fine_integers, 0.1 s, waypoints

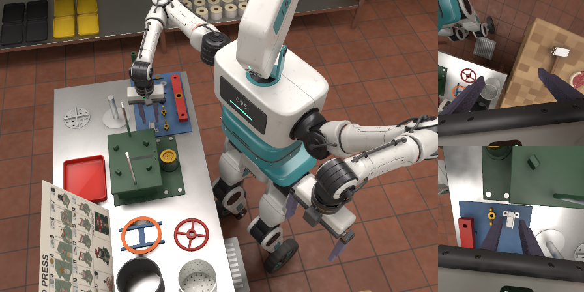R 264 -373 76, 0 0 -100, 84 -54 0, 38. L 304 421 439, 0 0 -100, 0 100 0, 128. Base. Camera 756 598 1409, -38 -43 -82, -77 64 1
26351,-37299,7616,27566,15058,-38,3770,30405,42088,43857,0,31414,-8,12800,0,0,0

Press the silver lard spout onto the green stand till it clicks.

26351,-37300,6316,27564,15070,-28,3770,30387,42055,43824,0,31414,-3,12800,-2,-16,-3
